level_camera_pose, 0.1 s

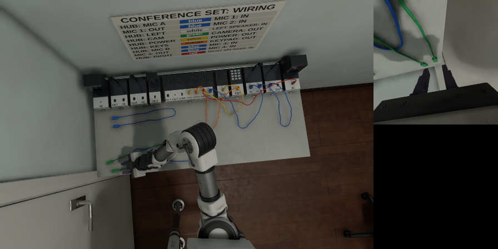R -302 1258 -44, -73 66 -18, 20 -5 -98, 32. Base. Camera 1319, 0 99 13, 100 0 0
R425814239427566482520495402032 B500500500

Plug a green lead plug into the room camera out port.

R423816238425564485520500402032
